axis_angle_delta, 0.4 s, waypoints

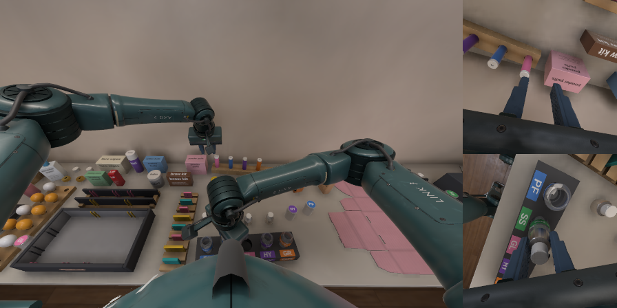R 285 13 940, 1 0 -100, 77 64 1, 28. L 585 91 1006, 30 3 -95, -6 100 1, 33. Base. Head 0 41. Camera 113 0 1405, 75 0 -66, 0 -100 0

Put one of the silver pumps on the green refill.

right position: 0.0 0.0 -0.3; rotation: 0.02 0.01 -1.00 50.2; gripper: 2.0
left position: 0.0 -0.1 0.0
base: 0.0 0.0 0.0
